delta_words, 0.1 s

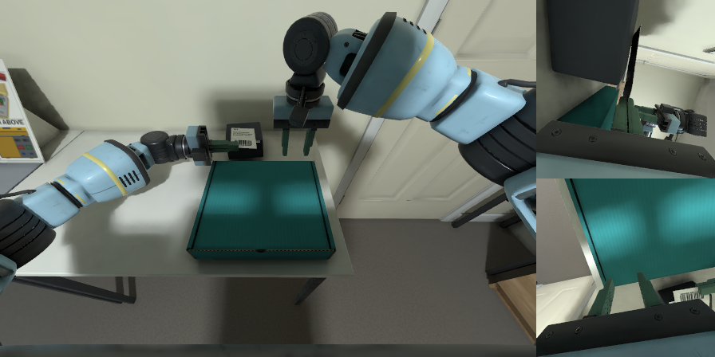R 66 278 337, 0 100 0, -100 0 0, 40. L -99 332 419, 99 7 12, 8 -100 -1, 0. Base. Head 0 49. Camera 422, 0 75 66, 100 0 0

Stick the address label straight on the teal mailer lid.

R right 0 tipaway 0 L up 8 near 16 cw 1 open 1
